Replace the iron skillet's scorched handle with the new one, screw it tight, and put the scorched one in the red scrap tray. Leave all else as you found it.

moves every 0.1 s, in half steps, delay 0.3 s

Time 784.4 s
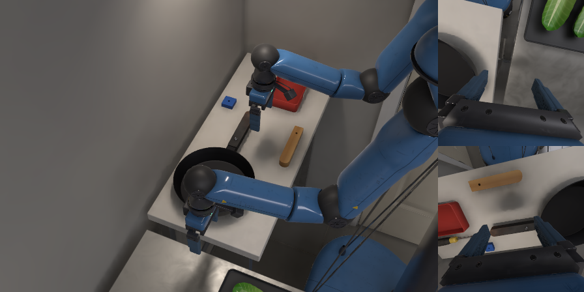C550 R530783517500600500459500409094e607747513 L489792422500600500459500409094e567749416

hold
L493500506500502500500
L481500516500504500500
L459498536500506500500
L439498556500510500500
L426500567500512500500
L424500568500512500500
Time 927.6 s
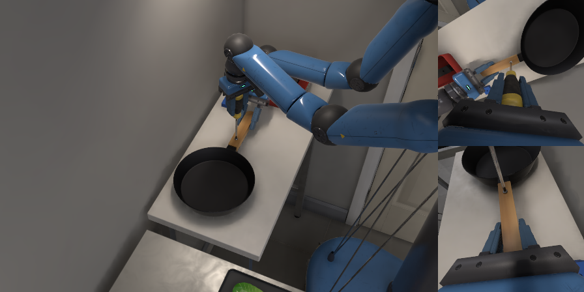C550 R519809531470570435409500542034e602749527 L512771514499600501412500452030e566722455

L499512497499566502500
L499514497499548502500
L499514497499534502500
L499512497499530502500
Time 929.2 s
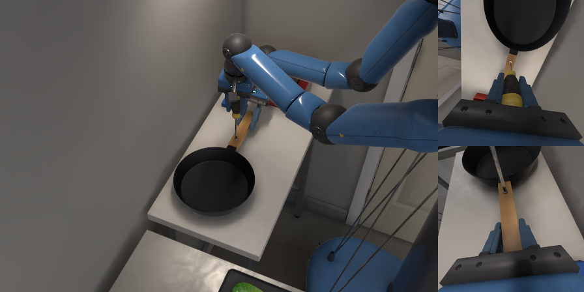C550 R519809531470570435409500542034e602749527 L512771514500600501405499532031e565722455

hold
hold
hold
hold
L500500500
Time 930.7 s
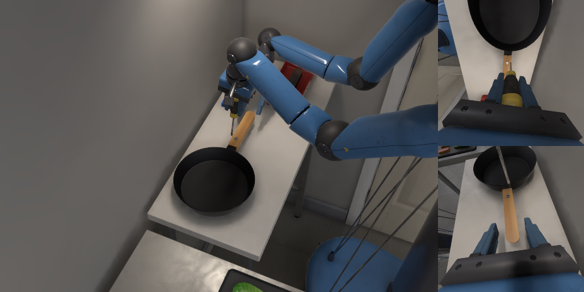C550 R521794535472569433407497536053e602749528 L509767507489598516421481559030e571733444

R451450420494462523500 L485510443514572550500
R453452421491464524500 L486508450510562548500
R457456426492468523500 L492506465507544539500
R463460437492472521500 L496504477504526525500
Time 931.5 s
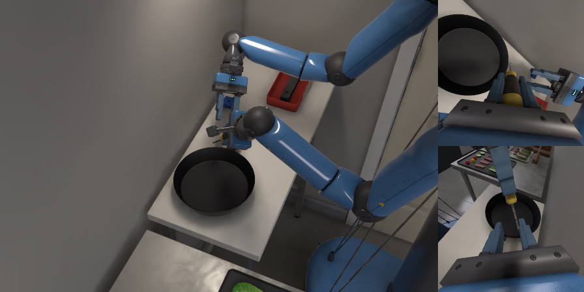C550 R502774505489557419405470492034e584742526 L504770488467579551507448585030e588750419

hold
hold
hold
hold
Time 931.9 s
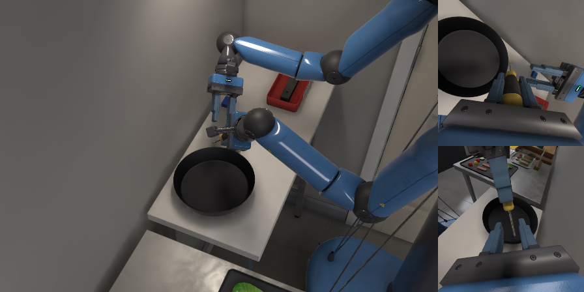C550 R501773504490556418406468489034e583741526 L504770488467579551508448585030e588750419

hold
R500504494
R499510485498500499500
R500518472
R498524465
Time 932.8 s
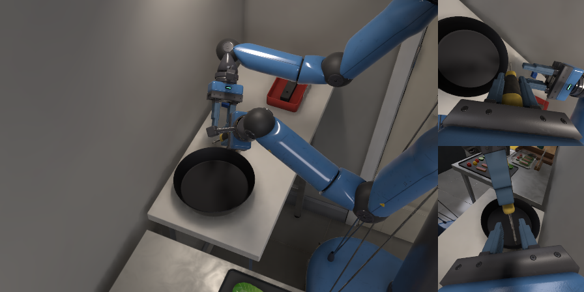C550 R501778497490555417406468490034e583742523 L504770488467579551508448585030e588750419

R501504492
hold
R500498500
R500500500499500502466
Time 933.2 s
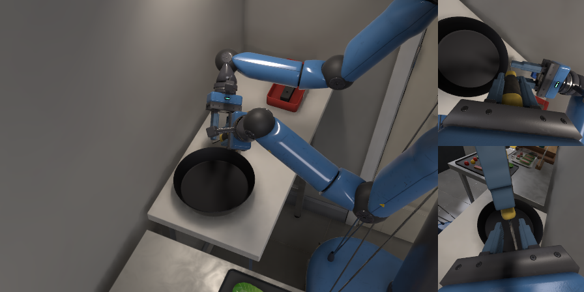C550 R500781493490556417406468490034e583742522 L504770488467579551507448585030e588750419

hold
hold
hold
hold
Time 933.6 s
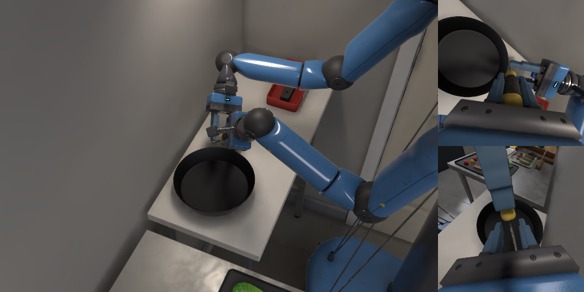C550 R500781492490555417406467490034e583743522 L504770488467579551508448585030e588750419

hold
hold
hold
hold
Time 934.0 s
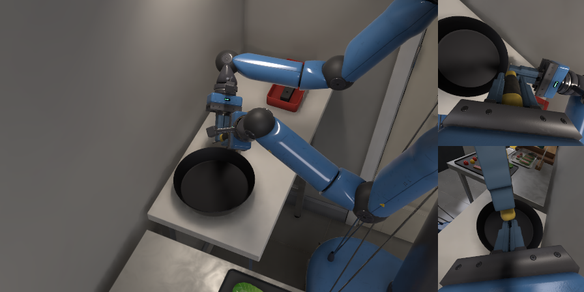C550 R500781492490555417406467490005e583743522 L504770488467579551508448585030e588750419

hold
L500498500500500500530
hold
R500498500500500500500
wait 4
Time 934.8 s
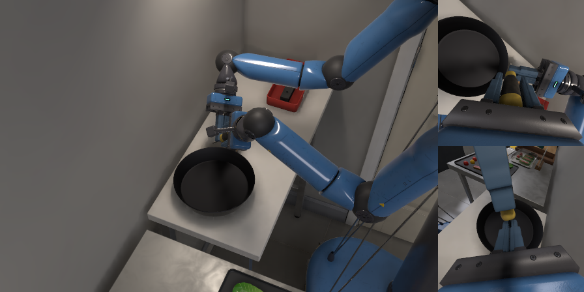C550 R500781492490555417406468490005e583742522 L504770488467579551508448585052e588750419

hold
L503496497
L505488493
L510476485
L518462475
R505500508502496505500 L523450468
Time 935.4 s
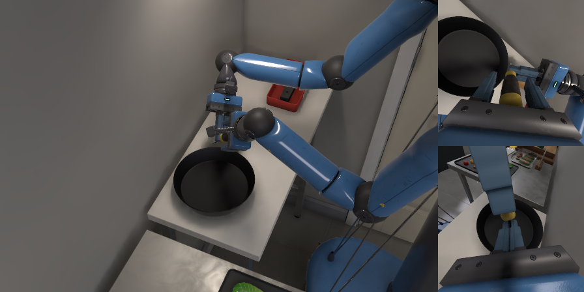C550 R500781492490555417406468490005e583742522 L504770487467579551508448585060e588750418

R509502521508490514500 L524444464
R518506543518478526500 L521450467
R529512571529464543500 L518460475
R538514593536450554500 L513472483
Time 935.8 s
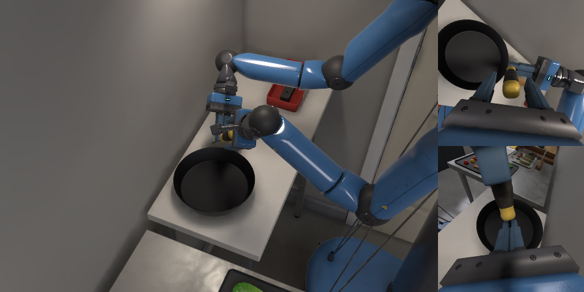C550 R500781494490556418407465487005e584743522 L508761482467579551508448585060e590751416

R542514605541440558500 L505486491
R543516610542432554500 L501494498
R544516610543428550500
R544514612543424546500
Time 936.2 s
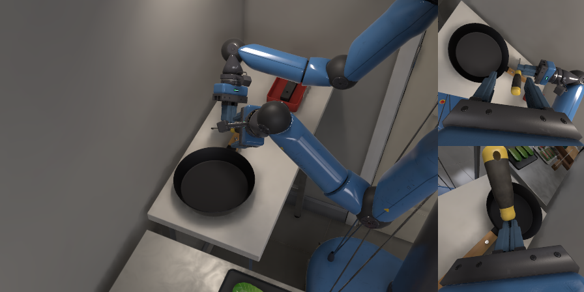C550 R507783510491571430433444452005e588744525 L511753476467579551508448585060e590751416

R544514612542420541500
R544514612540416536500
R543514614540414530500
R545512615540414523500
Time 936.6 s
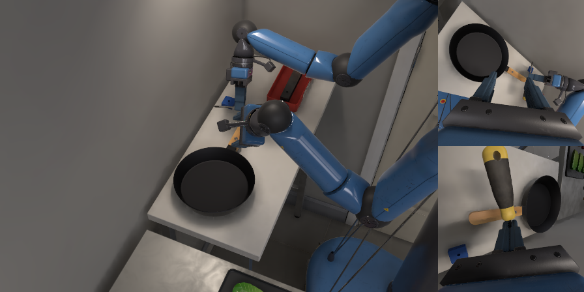C550 R517787535494587452494451413005e592745529 L511752476467579551507448585060e590751416

R545512615540412519500
R541514607538414512500
R537518595534422506500
R528530574525440503500
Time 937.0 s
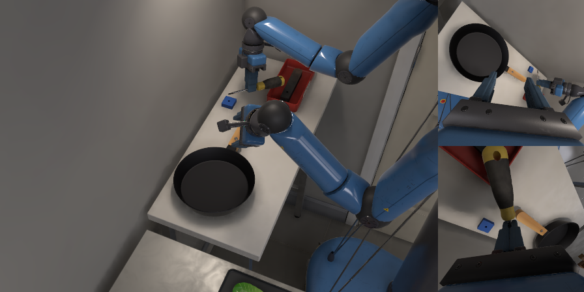C550 R527790560498597477558482421005e595746532 L511753476467579551508448585060e590751416

R517544547517462500500
R509554522509482499500
R502558507504494500500
R499552502
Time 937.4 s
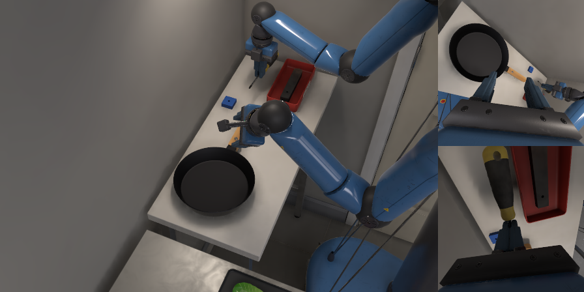C550 R534796578500600497591499459005e598747533 L511752476467579551508448585060e590751416

R500542500
R501534498
R501528498
R500522500
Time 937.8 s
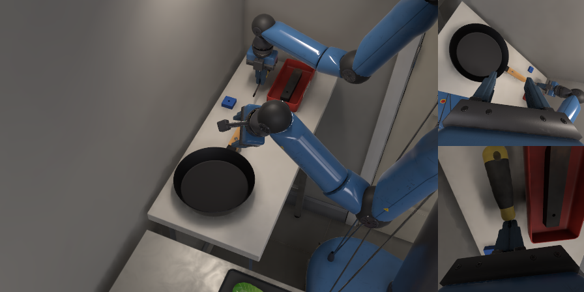C550 R534808580501600500593499463005e598747532 L511753476467579551507448585060e590751416

R500514500
R500506500
hold
hold
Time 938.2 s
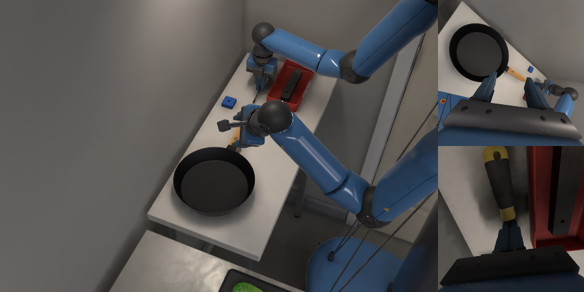C550 R534814580500600500593500463005e598747533 L511752476467579551508448585060e590751416

hold
hold
R500500500500500500525
hold
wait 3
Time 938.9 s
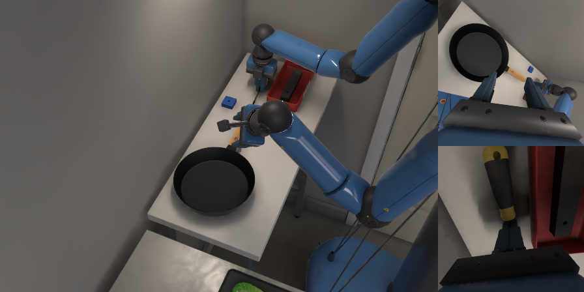C550 R534814580500600500593500463005e598747533 L511752476467579551508448585060e590751416

hold
R500492500
R501480498
R501462498
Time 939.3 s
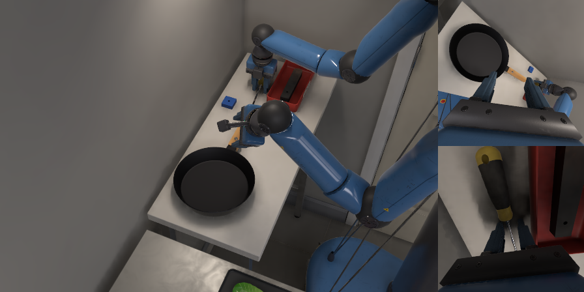C550 R534814580500600500593500463030e598747533 L511753476467579551508448585060e590751416

R500440500
R500424500
R502422501
R500434500
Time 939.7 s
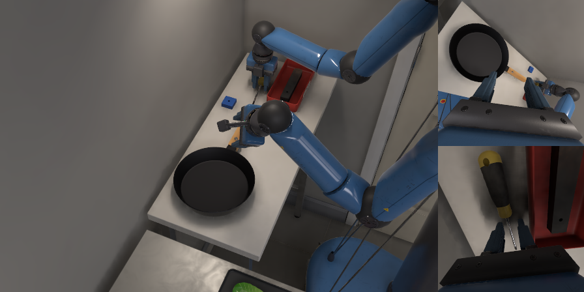C550 R534808580500600500593500463030e598747532 L511753476467579551508448585060e590751416

R500454500
R500474500
R500490500
hold
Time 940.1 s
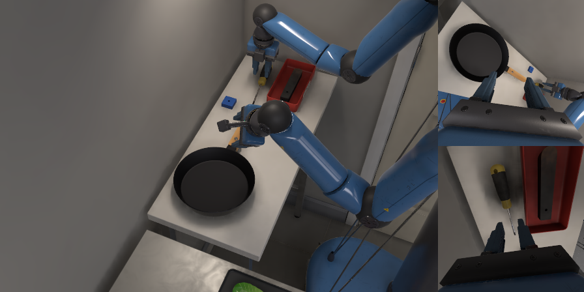C550 R534793580500600500593500463030e597747533 L511752476467579551508448585060e590751416

hold
hold
hold
hold
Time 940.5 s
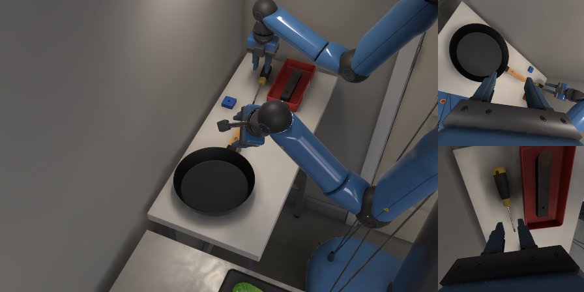C550 R534791580500600500593500463030e597746533 L511753476467579551508448585060e590751416

hold
hold
hold
hold
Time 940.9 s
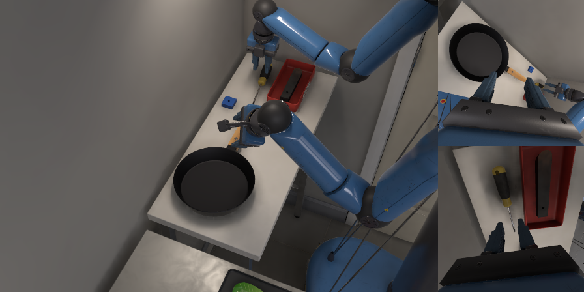C550 R534791580500600500593500463030e597746533 L511752476467579551508448585060e590751416

hold
hold
hold
hold
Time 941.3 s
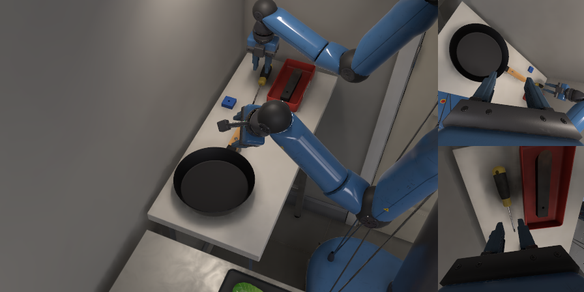C550 R534791580500600500593500463030e597746533 L511753476467579551508448585060e590751416

done
